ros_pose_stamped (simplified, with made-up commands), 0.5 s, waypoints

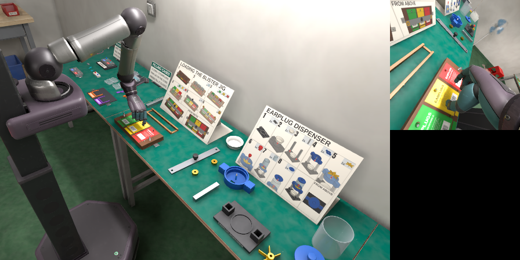R 417 30 871, -9 0 -100, -2 -100 0, 33, tips 15 13 124, 15 79 125, 6 43 74, -10 41 66, -21 39 59. Base. Camera -114 -956 1683, 54 57 -62, 76 -65 5
pose: {position: {x: 0.4170, y: 0.0296, z: 0.8712}, orientation: {x: -0.999, y: 0.012, z: 0.046, w: 0.001}}
gripper: {position: 0.0331}
thumb: {thumb_x: 0.0149, thumb_y: 0.0131, thumb_z: 0.1241}
index: {index_x: 0.0146, index_y: 0.0792, index_z: 0.1250}
middle: {middle_x: 0.0065, middle_y: 0.0432, middle_z: 0.0740}
ring: {ring_x: -0.0095, ring_y: 0.0408, ring_z: 0.0660}
little: {little_x: -0.0210, little_y: 0.0390, little_z: 0.0594}
base: {forward: 0.0000, left: 0.0000, turn_left: 0.000}

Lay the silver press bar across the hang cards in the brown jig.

pose: {position: {x: 0.4476, y: -0.0968, z: 0.8737}, orientation: {x: -0.989, y: 0.145, z: 0.031, w: 0.005}}
gripper: {position: 0.0256}
thumb: {thumb_x: 0.0149, thumb_y: 0.0165, thumb_z: 0.1242}
index: {index_x: 0.0156, index_y: 0.0750, index_z: 0.1251}
middle: {middle_x: 0.0065, middle_y: 0.0432, middle_z: 0.0734}
ring: {ring_x: -0.0095, ring_y: 0.0408, ring_z: 0.0661}
little: {little_x: -0.0212, little_y: 0.0390, little_z: 0.0587}
base: {forward: 0.0000, left: -0.0001, turn_left: 0.000}
